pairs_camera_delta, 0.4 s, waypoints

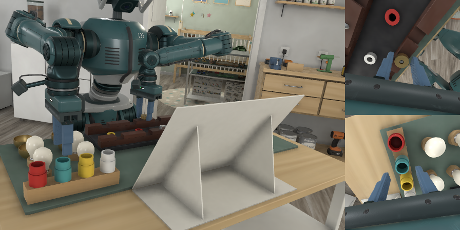R -249 66 751, -10 95 30, -56 -30 77, 54. L -104 2 1212, -10 95 30, -82 -25 51, 36. Base. Camera 444, 10 -95 -30

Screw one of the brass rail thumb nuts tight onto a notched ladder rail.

R: position x=+0 y=+0 z=+0 rotation rx=+0.0 ry=+0.0 rz=+0.1 | L: position x=+1 y=+0 z=+0 rotation rx=+2.1 ry=-20.7 rz=-6.5 | base forward=+0 left=+0 turn_left=+0.0
